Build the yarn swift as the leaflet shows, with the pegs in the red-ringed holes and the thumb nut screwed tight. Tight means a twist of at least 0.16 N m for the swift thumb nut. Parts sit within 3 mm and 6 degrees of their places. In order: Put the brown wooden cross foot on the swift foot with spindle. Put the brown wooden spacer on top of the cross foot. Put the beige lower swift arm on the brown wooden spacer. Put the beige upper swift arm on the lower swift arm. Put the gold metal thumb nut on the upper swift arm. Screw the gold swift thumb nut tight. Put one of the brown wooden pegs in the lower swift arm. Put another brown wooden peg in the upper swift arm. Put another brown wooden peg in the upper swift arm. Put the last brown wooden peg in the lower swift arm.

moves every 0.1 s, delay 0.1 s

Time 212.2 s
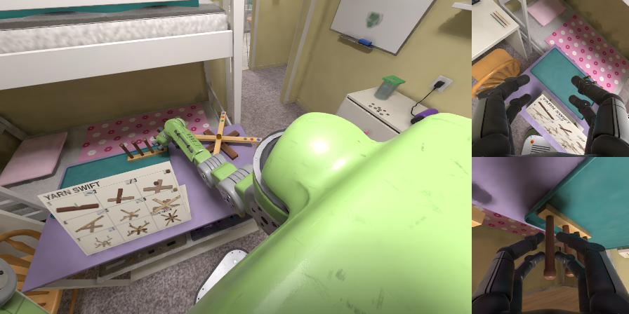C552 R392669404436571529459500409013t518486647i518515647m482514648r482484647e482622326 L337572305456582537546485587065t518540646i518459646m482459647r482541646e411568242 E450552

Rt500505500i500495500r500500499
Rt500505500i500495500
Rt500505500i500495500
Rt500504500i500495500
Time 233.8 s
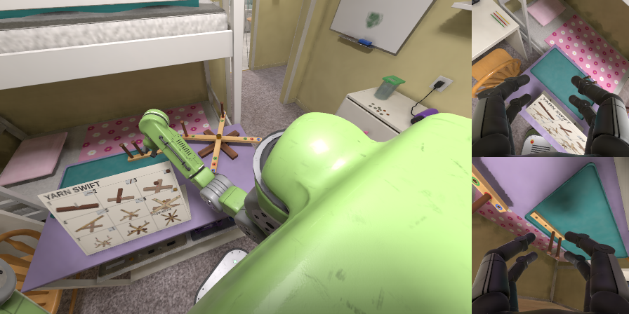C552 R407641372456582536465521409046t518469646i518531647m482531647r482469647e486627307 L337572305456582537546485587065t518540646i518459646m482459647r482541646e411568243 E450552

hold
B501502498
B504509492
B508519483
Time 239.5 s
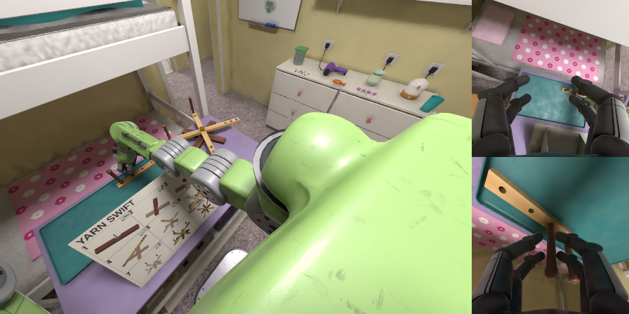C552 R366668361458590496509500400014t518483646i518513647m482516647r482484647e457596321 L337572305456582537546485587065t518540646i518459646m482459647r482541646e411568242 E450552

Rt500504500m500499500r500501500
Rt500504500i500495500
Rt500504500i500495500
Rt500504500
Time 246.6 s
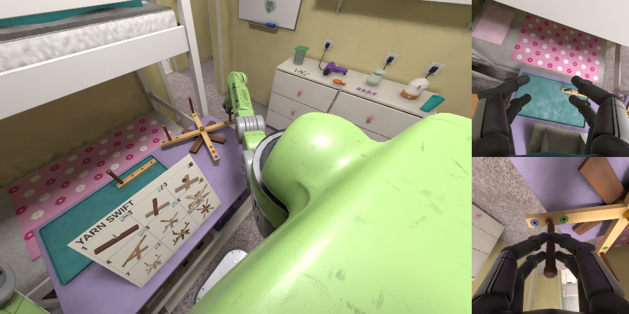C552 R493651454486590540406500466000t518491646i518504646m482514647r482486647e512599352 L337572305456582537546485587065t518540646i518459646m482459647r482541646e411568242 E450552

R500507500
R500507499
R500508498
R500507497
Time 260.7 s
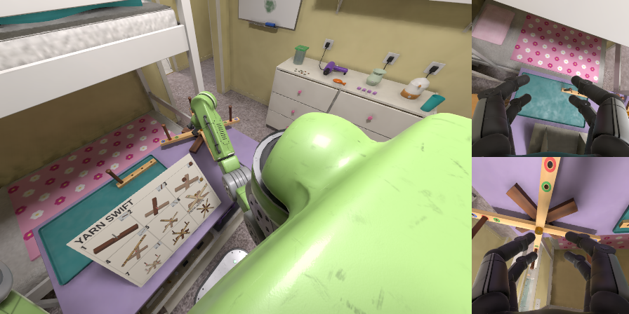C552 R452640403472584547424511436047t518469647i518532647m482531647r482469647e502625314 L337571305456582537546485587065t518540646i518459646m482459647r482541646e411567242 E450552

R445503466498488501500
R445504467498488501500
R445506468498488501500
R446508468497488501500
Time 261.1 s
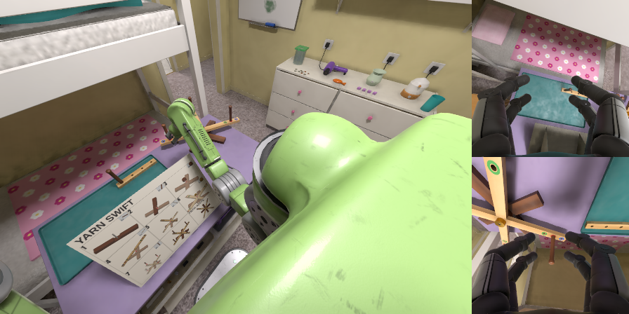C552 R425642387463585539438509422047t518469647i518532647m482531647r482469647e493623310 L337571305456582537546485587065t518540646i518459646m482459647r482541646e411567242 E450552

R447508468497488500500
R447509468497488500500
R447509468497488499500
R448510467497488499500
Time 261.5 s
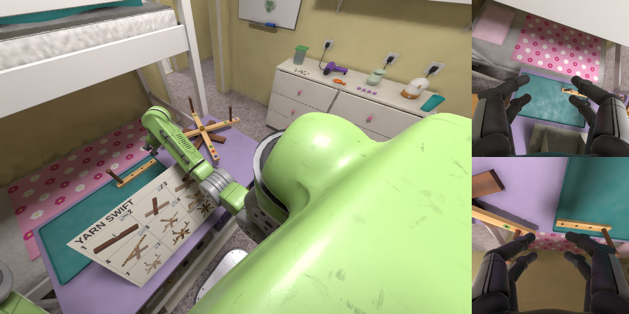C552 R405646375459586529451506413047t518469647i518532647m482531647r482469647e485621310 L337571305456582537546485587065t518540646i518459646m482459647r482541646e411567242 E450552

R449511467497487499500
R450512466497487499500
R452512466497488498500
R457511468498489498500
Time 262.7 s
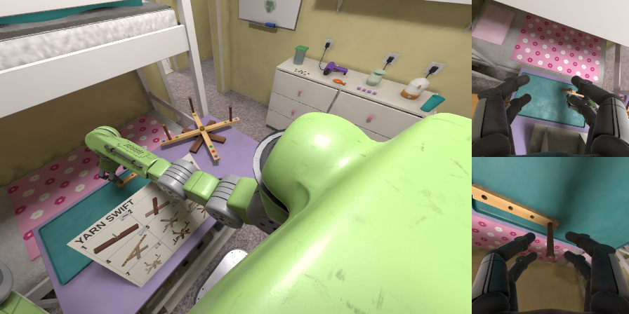C552 R365657347458590508482500402047t518469647i518532647m482531647r482469647e460606308 L337571305456582537546485587065t518540646i518459646m482459647r482541646e411567242 E450552

R501499500500499500500
hold
R502499499500500500500
hold
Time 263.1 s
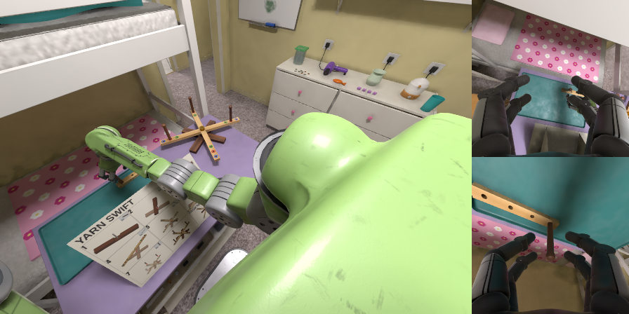C552 R365657347458590508483500402047t518469647i518532647m482531647r482469647e460606308 L337571305456582537546485587065t518540646i518459646m482459647r482541646e411567242 E450552

hold
R501499500
hold
R500502500t500505500i500494500m500495500r500505500
R497507500
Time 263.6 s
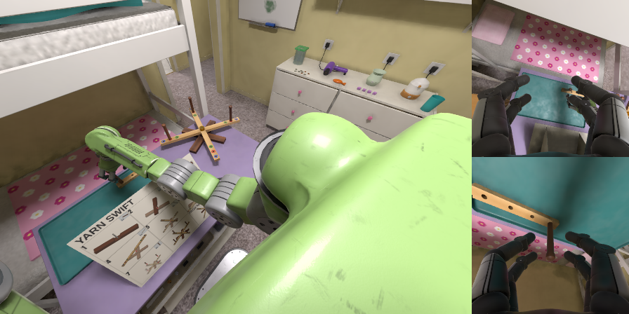C552 R364657347458590508483500402047t518469647i518532647m482531647r482469647e460606308 L337571305456582537546485587065t518540646i518459646m482459647r482541646e411567242 E450552

R493511501t500505500i500494500m500495500r500505500
R490515502t500505500i500494500m500495500r500505500
R489516502t500505500i500494500m500495500r500505500
R491514502t500505500i500494500m500495500r500505500
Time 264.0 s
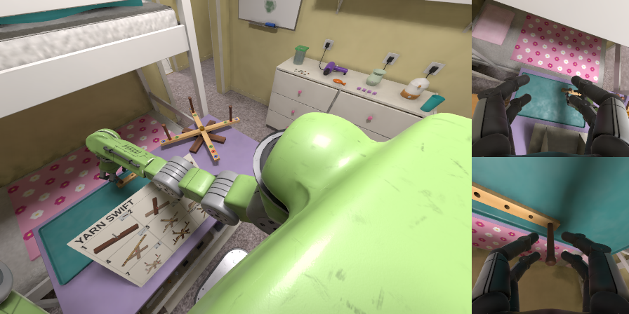C552 R361662348458591507483500402033t518475647i518525647m482525647r482475646e457604309 L337571305456582537546485587065t518540646i518459646m482459647r482541646e411567242 E450552

R494510501t500505500i500494500m500495500r500505500
R497506500t500505500i500494500m500495500r500505500
Rt500505500i500494500m500495500r500505500
R502499499500500500500t500505500i500494500m500495500r500505500
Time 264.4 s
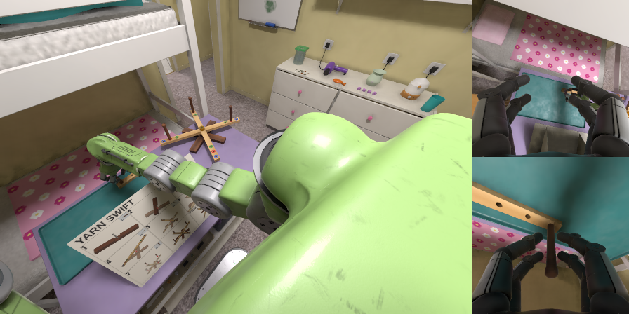C552 R358667349458591507483500402018t518483647i518516647m482518647r482482647e453599311 L337571305456582537546485587065t518540646i518459646m482459647r482541646e411567242 E450552

Rt500505500i500494500m500495500r500505500
Rt500505500i500494500m500495500r500505500
Rt500505500i500494500m500499500r500500499
Rt500505500i500494499m500500499r500500499
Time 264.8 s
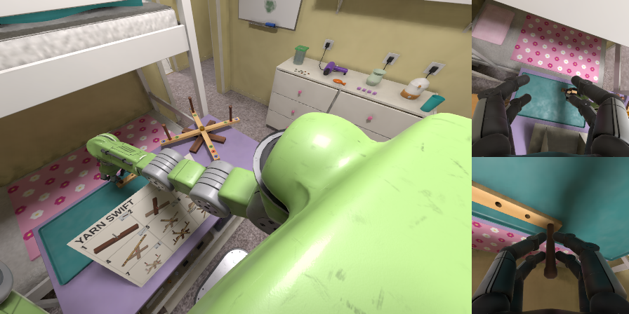C552 R357667349458591507483500402004t518489647i518509647m482515647r482485647e453598311 L337571305456582537546485587065t518540646i518459646m482459647r482541646e411567242 E450552

Rt500505500m500500499
Rt500501500m500497499r500502500
Rt500503498i500493497m500491497r500507498
Rt500502498i500494497m500493498r500506498
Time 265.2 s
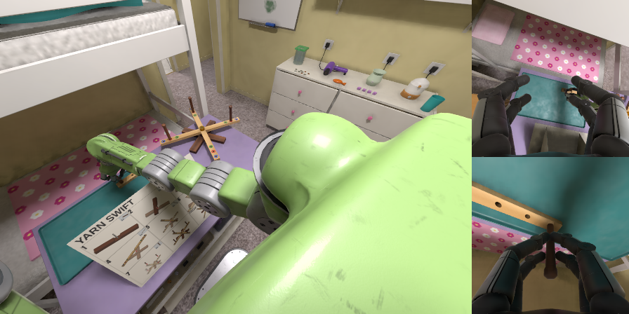C552 R357667349459591507483500402000t518493647i518506647m482515647r482484647e453598311 L337571305456582537546485587065t518540646i518459646m482459647r482541646e411567242 E450552

hold
hold
hold
hold
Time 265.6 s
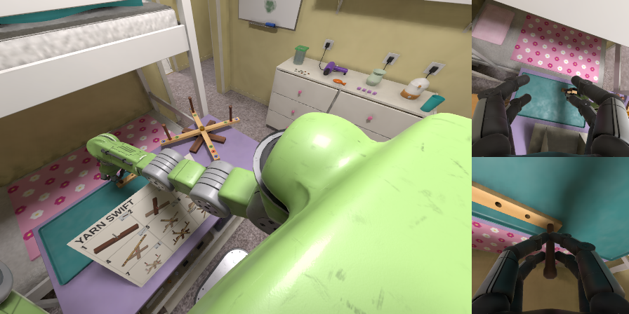C552 R357667349459591507483500402000t518492646i518505646m482514646r482485646e453598311 L337571305456582537546485587065t518540646i518459646m482459647r482541646e411567242 E450552

R502496499
R502490499
R502481499
R503472499
R503468499
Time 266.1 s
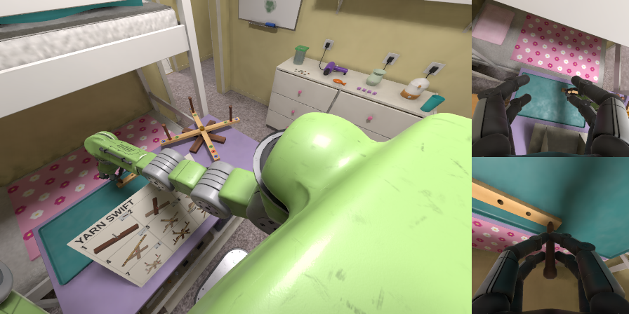C552 R357662349458591507483500402000t518492646i518505646m482514646r482485646e454598310 L337571305456582537546485587065t518540646i518459646m482459647r482541646e411567242 E450552

R503472499
R502482499
R502491499t500502499i500497498
hold
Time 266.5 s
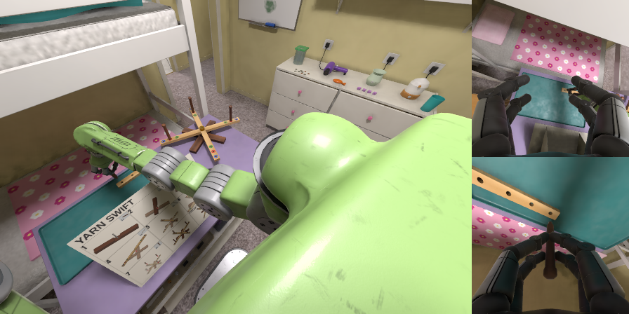C552 R357652349458591508483500402000t518492646i518505646m482514646r482485646e454595310 L337571305456582537546485587065t518540646i518459646m482459647r482541646e411567242 E450552

hold
Ri500496499
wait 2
R503499500
hold
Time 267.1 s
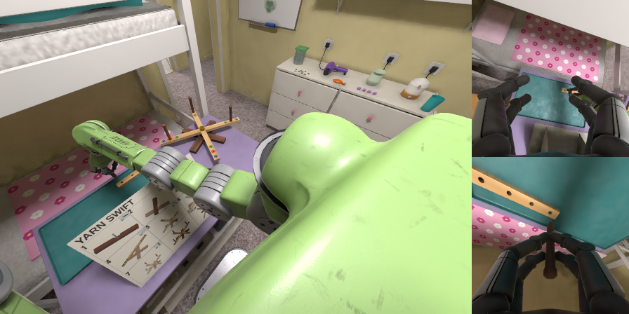C552 R358652349459591507483500402000t518492646i518505646m482514646r482485646e454595310 L337571305456582537546485587065t518540646i518459646m482459647r482541646e411567242 E450552

R503499500
hold
hold
R509498502500501500500
R517497507500503500500
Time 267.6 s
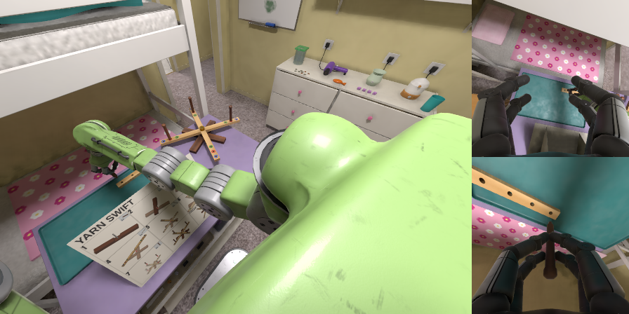C552 R358652349459591507482500402000t518492646i518505646m482514646r482485646e455597310 L337571305456582537546485587065t518540646i518459646m482459647r482541646e411567242 E450552

R528496513500505501500
R538494519501507501500
R549495523501509501500
R556495527500510500500
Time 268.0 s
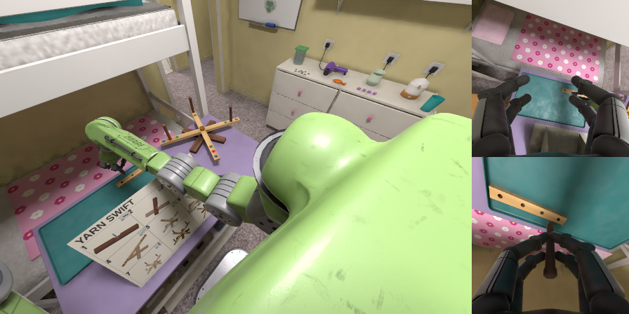C552 R368651354458590511476501403000t518492646i518505646m482514646r482485646e462604310 L337571305457582537546485587065t518540646i518459646m482459647r482541646e411567242 E450552

R558497527500511500500
R559498528500511500500
R559499526500511499500
R559499525500511499500
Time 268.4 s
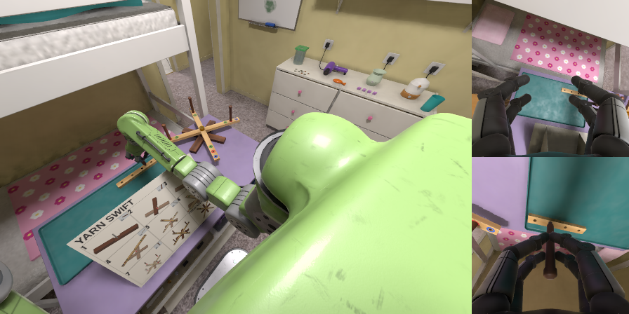C552 R395649368460590519460501409000t518492646i518505646m482514646r482485646e481616310 L337571305457582537546485587065t518540646i518459646m482459647r482541646e411567242 E450552

R559500524500512499500
R560501523499512499500
R560501521499512499500
R561501520500512499500
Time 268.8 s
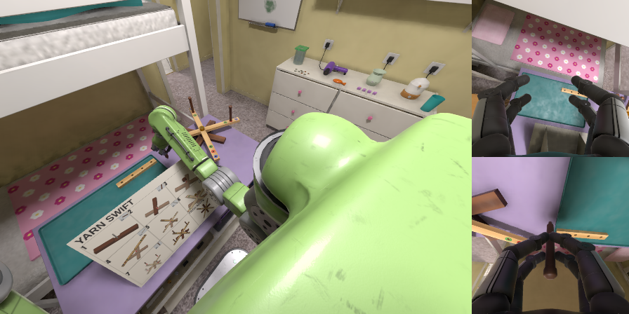C552 R420649378464590525445500417000t518492646i518505646m482514646r482485646e494620309 L337571305456582537546485587065t518540646i518459646m482459647r482541646e411567242 E450552

R561500519500513499500
R561500517499513500500
R561500515499513499500
R560501513499513499500
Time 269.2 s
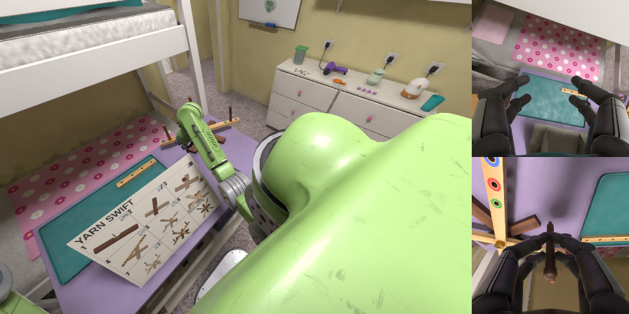C552 R446649386468590530430500428000t518492646i518505646m482514646r482485646e505623306 L337571305456582537546485587065t518540646i518459646m482459647r482541646e411567242 E450552

R555501509499512499500
R547501506500511499500
R534501504500508499500
R522502501500505499500
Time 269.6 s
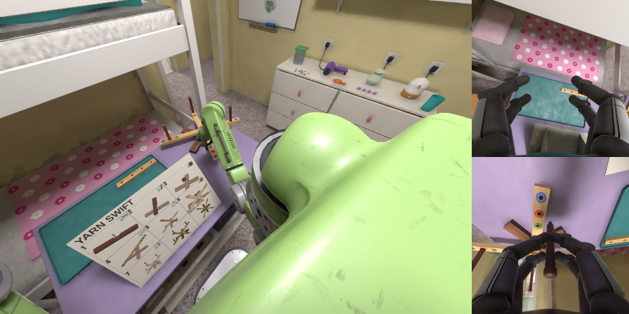C552 R465650389474590534421500439000t518492646i518505646m482514646r482485646e511624303 L337571305456582537546485587065t518540646i518459646m482459647r482541646e411567242 E450552

R510501500
hold
R501499500
hold
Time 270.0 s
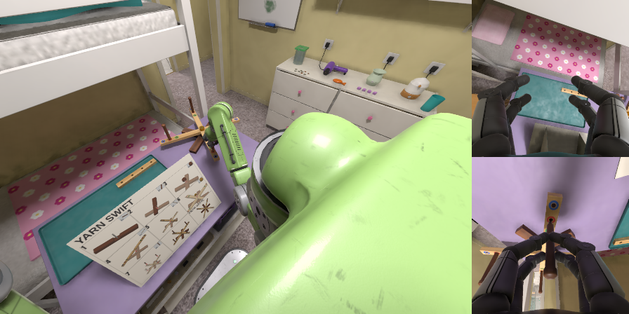C552 R471650390476590535418500443000t518492646i518505646m482514646r482485646e513625302 L337571305456582537546485587065t518540646i518459646m482459647r482541646e411567243 E450552

hold
hold
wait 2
R498499499
hold
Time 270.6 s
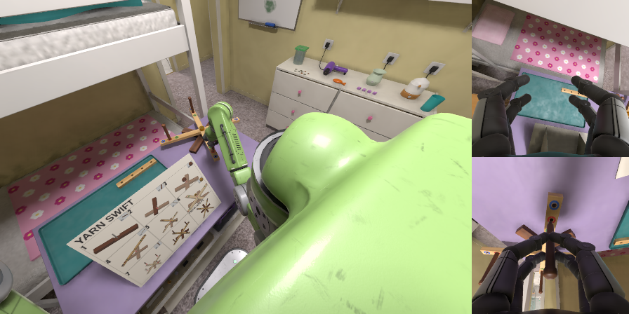C552 R471650390476591535418500443000t518492646i518505646m482514646r482485646e512625303 L337571305456582537546485587065t518540646i518459646m482459647r482541646e411567242 E450552

hold
hold
R500502497
R499505495501500501500
R499507496
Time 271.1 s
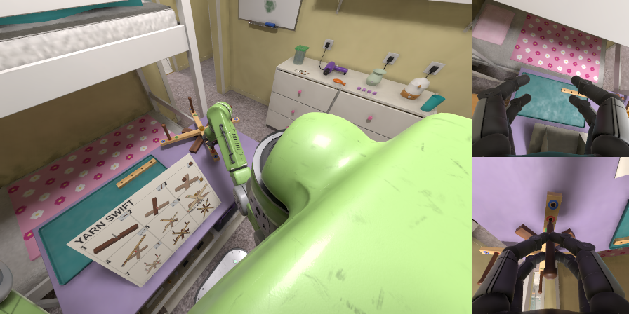C552 R471651390476591535418500443000t518492646i518505646m482514646r482485646e512625302 L337571305456582537546485587065t518540646i518459646m482459647r482541646e411567242 E450552

R500507498501500500500
R500507499
R500507499
R500507499
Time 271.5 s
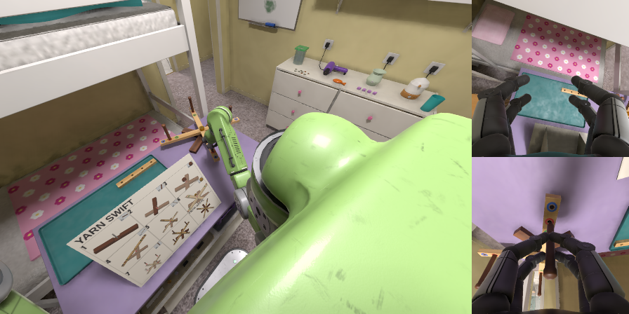C552 R470654389476590536418501443000t518492646i518505646m482514646r482485646e513627301 L337571305456582537546485587065t518540646i518459646m482459647r482541646e411567243 E450552

R501507499
hold
R502501500r500504499
hold
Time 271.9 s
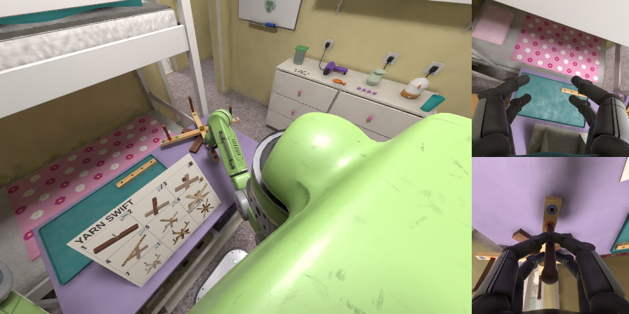C552 R470657389476590536418501443000t518492646i518505646m482510645r482489645e513628300 L337571305456582537546485587065t518540646i518459646m482459647r482541646e411567243 E450552

Rt500500501i500500501m500501502r500498502
R501499499500499500500t500503501m500499502r500501502
Rt500504500i500499500m500498501r500502501
Rm500495500r500505500
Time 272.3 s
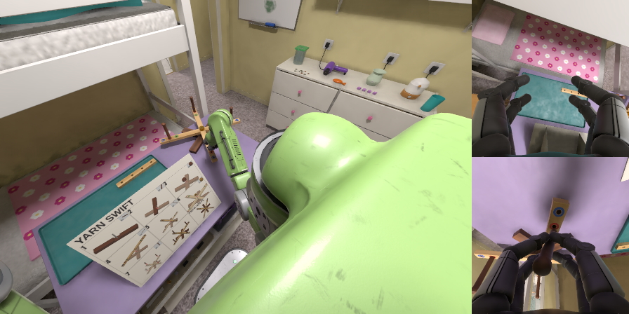C552 R471657389475590536418501442000t518493647i518506648m482509647r482489647e513628300 L337571305456582537546485587065t518540646i518459646m482459647r482541646e411567243 E450552

Rr500505500
Rm500497500r500505500
Rt500505498i500493497m500496498r500504498
Rt500509496i500488494m500490495r500509495
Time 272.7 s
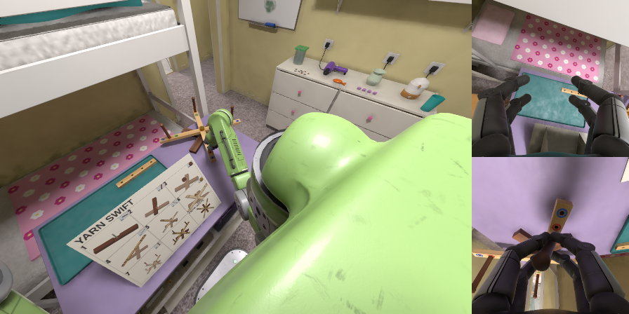C552 R471657389475590536419501442000t518494647i518507648m482506647r482493647e513628300 L337571305456582537546485587065t518540646i518459646m482459647r482541646e411567242 E450552

Rt500512495i500484492m500486493r500513493
hold
hold
R500496499t500510495
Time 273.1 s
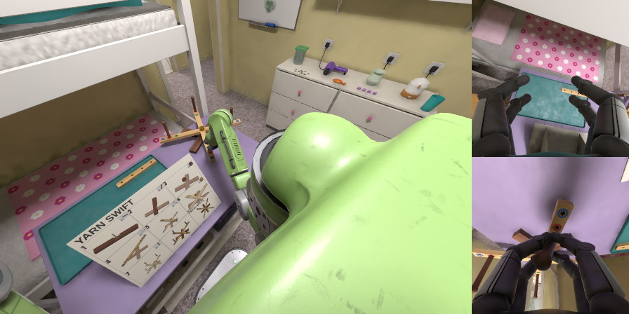C552 R471657389475590536419501442000t518495647i518506647m482505646r482494646e513628300 L337571305456582537546485587065t518540646i518459646m482459647r482541646e411567243 E450552

R500492499
R500489499
R501488499
R501489499
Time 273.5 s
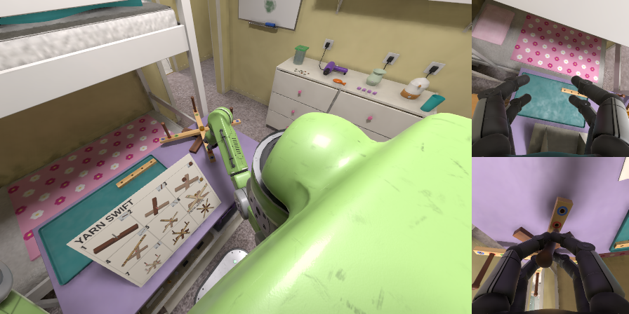C552 R470654389475590536419501442000t518495647i518506647m482505646r482494646e513627300 L337571305456582537546485587065t518540646i518459646m482459647r482541646e411567242 E450552

R501491499
R500495499
hold
hold
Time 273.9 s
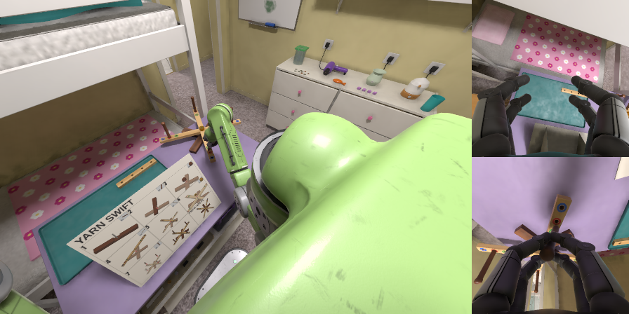C552 R471651389475590536418501442000t518495647i518506647m482505646r482494646e513626301 L337571305456582537546485587065t518540646i518459646m482459647r482541646e411567243 E450552

hold
hold
R499499498t500509496i500486494m500489495r500511495
R496498497t500506497i500490496m500493497r500506497
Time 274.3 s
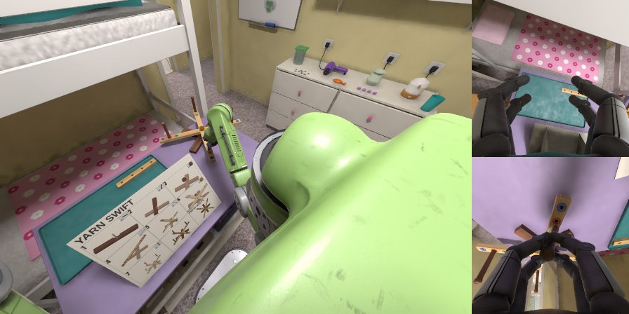C552 R470651389475590536419501442000t518495647i518506647m482505646r482494646e513625301 L337571305456582537546485587065t518540646i518459646m482459647r482541646e411567242 E450552

R494497497t500503498i500493497m500496498r500503498
R493497497i500493497m500497498
R493497498i500494497r500503498
R494497499t500504498
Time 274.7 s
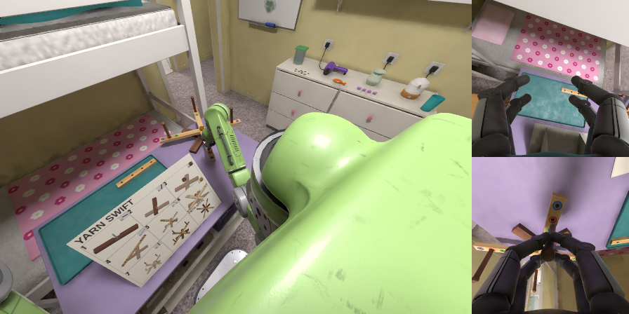C552 R467650388475590536419501442000t518494647i518506647m482505646r482493646e512625302 L337571305456582537546485587065t518540646i518459646m482459647r482541646e411567243 E450552

R495497501
R496497503t500503498
R497498504
R498498503t500506497i500491496m500493497r500507497
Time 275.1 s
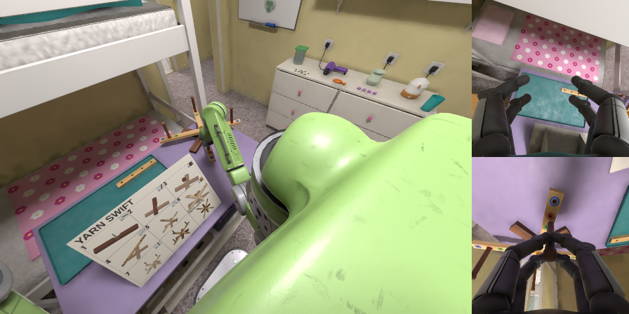C552 R465649390475590536418501442000t518494646i518506647m482505646r482492646e510624303 L337571305456582537546485587065t518540646i518459646m482459647r482541646e411567242 E450552

R499498501t500507497i500490496
Rr500508497
Rm500493497
hold
Rt500507497
Rt500508497m500492497
Rt500498499i500502500
hold
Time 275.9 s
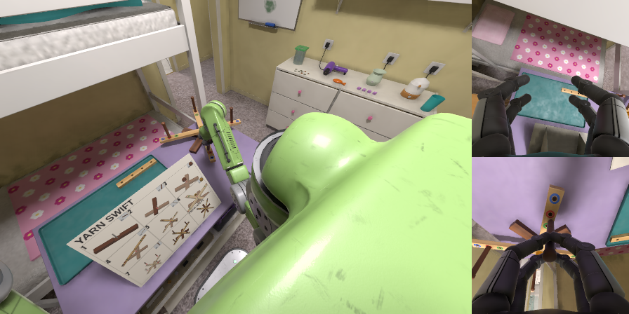C552 R465649390475590536419501442000t518494646i518506647m482505646r482493646e510624304 L337571305456582537546485587065t518540646i518459646m482459647r482541646e411567242 E450552

Ri500502500
Rt500497500i500502500
Rt500496501r500508497
Rt500496501i500502500
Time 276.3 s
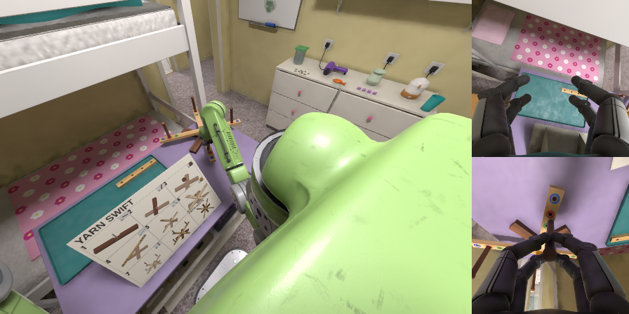C552 R465649390475590536419501442001t518491646i518508647m482505646r482493646e510624304 L337571305456582537546485587065t518540646i518459646m482459647r482541646e411567242 E450552

Rt500496501
Ri500502500
hold
Ri500502500
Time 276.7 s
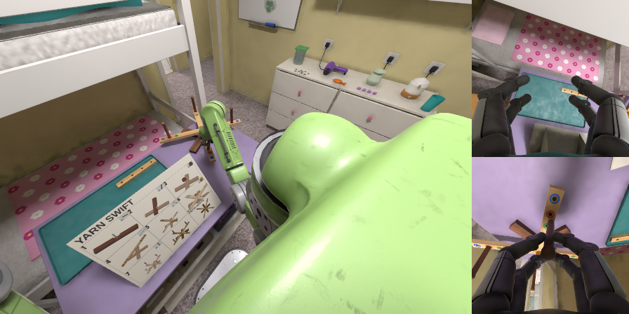C552 R465649390475590536419501442008t518486647i518510647m482505646r482493646e510624304 L337571305456582537546485587065t518540646i518459646m482459647r482541646e411567242 E450552

hold
Ri500502500
hold
Ri500502500
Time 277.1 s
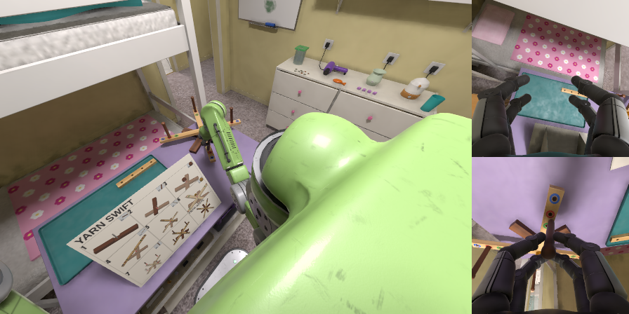C552 R465649390475590536419501442010t518486647i518512647m482505646r482493646e510624304 L337571305456582537546485587065t518540646i518459646m482459647r482541646e411567242 E450552

hold
Ri500502500
hold
hold
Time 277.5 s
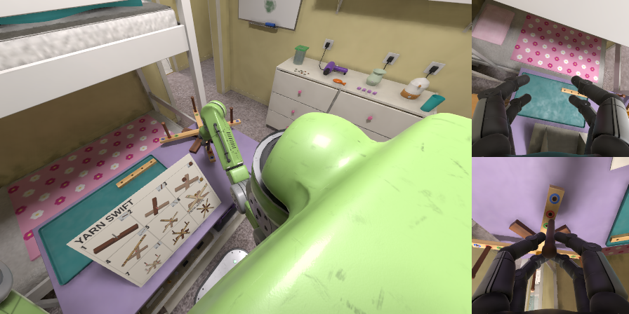C552 R465649390475590536419501442012t518486647i518514647m482505646r482493646e510624304 L337571305456582537546485587065t518540646i518459646m482459647r482541646e411567242 E450552

hold
hold
Rt500501500i500498500
hold
hold
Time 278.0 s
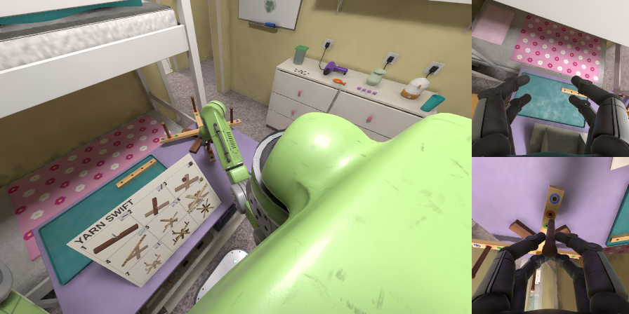C552 R465649390475590536419501442012t518486647i518514647m482505646r482493646e510624304 L337571305456582537546485587065t518540646i518459646m482459647r482541646e411567242 E450552

hold
hold
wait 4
R500498499
R500496499499500499500
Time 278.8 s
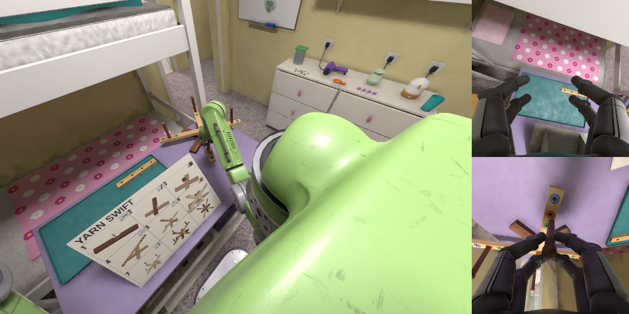C552 R465649390475590536419501442011t518487647i518513647m482505646r482493646e510624304 L337571305456582537546485587065t518540646i518459646m482459647r482541646e411567242 E450552

R500496499498500497500
R500497499497500496500
R500498499496501495500
R501498499495501495500
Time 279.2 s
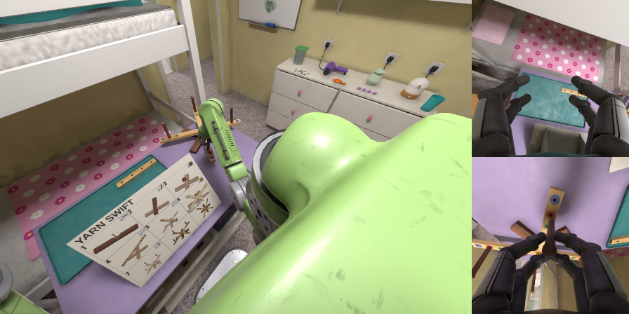C552 R465648390479592533419502442010t518487647i518513647m482505646r482493646e509622306 L337571305456582537546485587065t518540646i518459646m482459647r482541646e411567242 E450552

R501497499495500496500
R500498499496500496500
R500498499
hold
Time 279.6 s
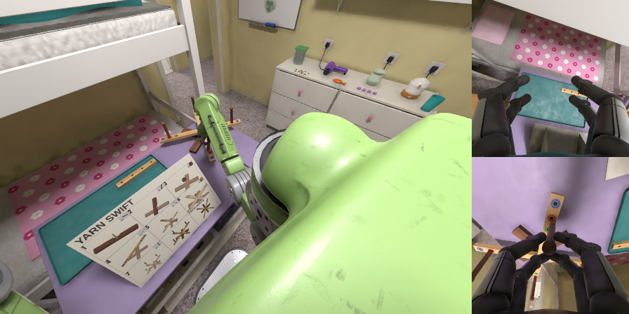C552 R465648390485595527418503442010t518487647i518513647m482505646r482493646e506618309 L337571305456582537546485587065t518540646i518459646m482459647r482541646e411567242 E450552

hold
hold
R500500499501500501500
R499500500502500503500
R499500501503500504500
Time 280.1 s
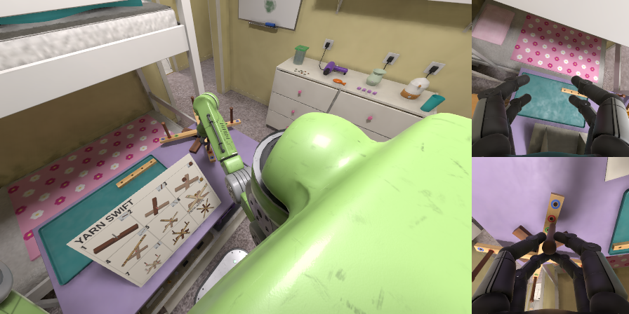C552 R465648390485595527418504443010t518487647i518513647m482505646r482493646e507619309 L337571305456582537546485587065t518540646i518459646m482459647r482541646e411567242 E450552

R499500501503499504500
R498500501503499504500
R498500501504500504500
R499500501503500504500
